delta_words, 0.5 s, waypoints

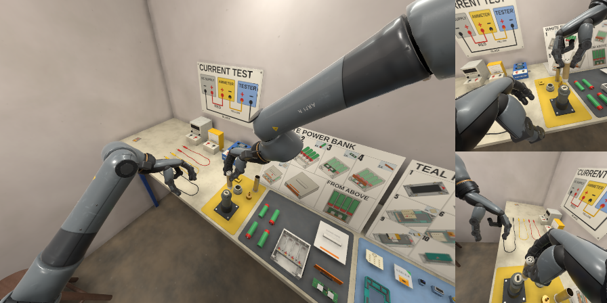R 9 381 360, -35 93 -14, -41 -1 91, 10, tips 16 33 123, 25 60 125, 6 59 125, -14 43 57. L -151 425 356, 41 89 -23, -46 -2 -89, 60, tips 17 -8 124, 27 -85 125, 6 -85 125, -13 -40 66. Base. Head 3 38. Camera 575, 0 61 79, 100 0 0

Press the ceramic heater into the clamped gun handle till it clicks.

R left 4 down 4 near 4 tipaway 1 cw 1 tipleft 1 close 10t505527489i499483494m500486493r500500500 L left 1 ccw 1 close 1t500500500i500501500m500500500r500500501 B500500500
